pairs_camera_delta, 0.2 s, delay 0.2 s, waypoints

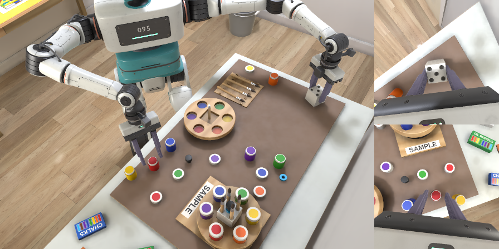R -129 119 1127, 21 81 55, -89 39 -23, 55. L 538 -126 1299, 6 61 79, 44 69 -57, 55. Base. Camera 1790, -6 -61 -79

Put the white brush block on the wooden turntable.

R: position x=+0 y=-1 z=+0 | L: position x=-52 y=-15 z=-35 rotation rx=+0.3 ry=+4.6 rz=+5.8 grip=-10
